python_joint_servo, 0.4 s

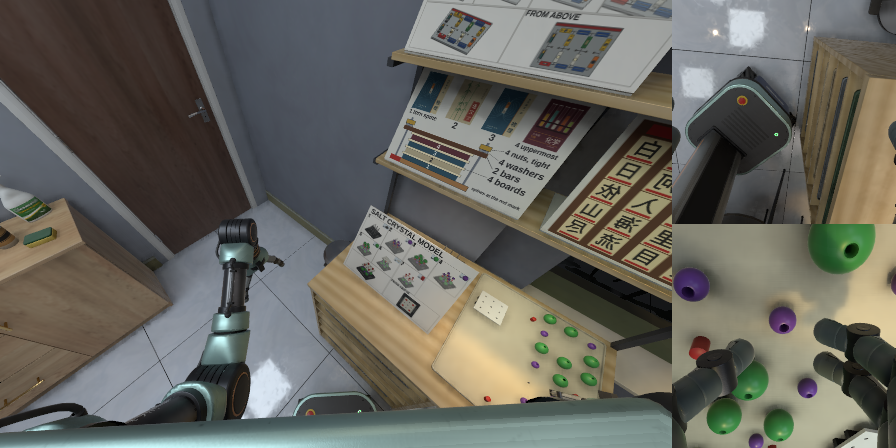R joints -46 58 58 124 -30 -148, 140 -671 834, 28 3 -96, 23 97 9, 36, tips 0 -27 145, 12 26 147, -12 26 147. L joints 13 -4 100 -4 -113 136, 475 213 1005, 0 0 -100, 73 -68 0, 126, tips 0 75 145, 12 -74 147, -12 -74 147. Torso joints 901. Base. Camera 130 -6 1659, 65 -3 -76, -4 -100 0
right.servo_j([-0.796, 1.018, 1.008, 2.162, -0.524, -2.582])
right.gripper.move(0.036)
right.move_thumb(0.000, -0.027, 0.145)
right.move_index(0.012, 0.026, 0.147)
right.move_middle(-0.012, 0.026, 0.147)
left.servo_j([0.229, -0.077, 1.741, -0.078, -1.970, 2.377])
left.gripper.move(0.126)
left.move_thumb(0.000, 0.075, 0.145)
left.move_index(0.012, -0.074, 0.147)
left.move_middle(-0.012, -0.074, 0.147)
torso.move(0.901)
base.move(0.000, 0.000, 0.000)

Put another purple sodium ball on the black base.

right.servo_j([-0.733, 0.982, 0.954, 2.106, -0.554, -2.588])
right.gripper.move(0.031)
right.move_thumb(0.000, -0.023, 0.145)
right.move_index(0.012, 0.022, 0.147)
right.move_middle(-0.012, 0.022, 0.147)
